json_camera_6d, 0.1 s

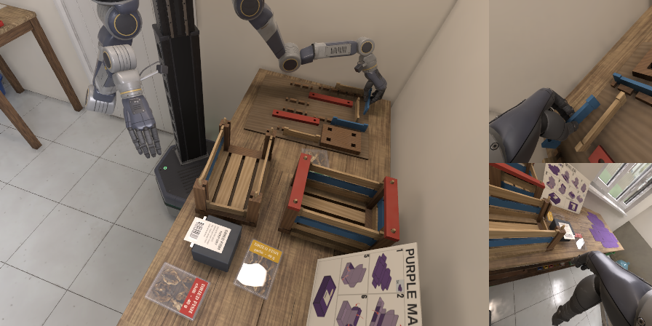R -284 -75 843, -7 62 78, 44 72 -53, 96, tips 15 -12 123, 21 106 124, 4 106 125, -13 107 122, -28 104 102. L 557 -282 1233, -6 62 78, -83 -46 30, 3, tips 16 -38 125, 20 -57 126, 4 -54 125, -13 -50 122, -27 -52 109. Base. Camera 826, 6 -62 -78
{"right": {"position": [-0.284, -0.075, 0.843], "rotation": [0.897, -0.308, 0.317, 0.437, 0.724, -0.533], "gripper": 0.096, "thumb": [0.015, -0.012, 0.123], "index": [0.021, 0.106, 0.124], "middle": [0.004, 0.106, 0.125], "ring": [-0.013, 0.107, 0.122], "little": [-0.028, 0.104, 0.102]}, "left": {"position": [0.557, -0.282, 1.233], "rotation": [-0.548, 0.631, -0.549, -0.834, -0.463, 0.300], "gripper": 0.003, "thumb": [0.016, -0.038, 0.125], "index": [0.020, -0.057, 0.126], "middle": [0.004, -0.054, 0.125], "ring": [-0.013, -0.050, 0.122], "little": [-0.027, -0.052, 0.109]}, "base": [0.000, 0.000, 0.000]}

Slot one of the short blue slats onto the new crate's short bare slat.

{"right": {"position": [-0.285, -0.075, 0.843], "rotation": [0.897, -0.309, 0.317, 0.437, 0.724, -0.534], "gripper": 0.096, "thumb": [0.015, -0.012, 0.123], "index": [0.021, 0.106, 0.124], "middle": [0.004, 0.106, 0.125], "ring": [-0.013, 0.107, 0.122], "little": [-0.028, 0.104, 0.102]}, "left": {"position": [0.548, -0.298, 1.194], "rotation": [-0.574, 0.616, -0.539, -0.816, -0.484, 0.317], "gripper": 0.000, "thumb": [0.017, -0.055, 0.118], "index": [0.020, -0.046, 0.123], "middle": [0.005, -0.051, 0.124], "ring": [-0.012, -0.048, 0.121], "little": [-0.027, -0.052, 0.109]}, "base": [0.000, 0.000, 0.000]}
